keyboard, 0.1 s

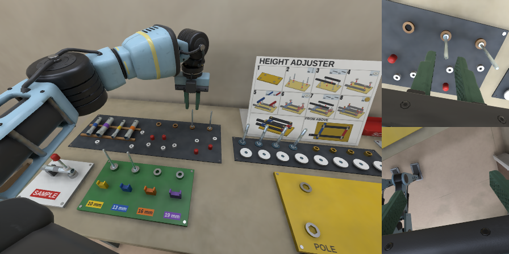R 533 142 -64, 0 100 0, 95 0 -32, 110. L 6 319 466, 0 100 -1, 99 0 -13, 26. Base. Head 18 43. Camera 1240, 0 68 74, 100 0 0

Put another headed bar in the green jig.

L> f11
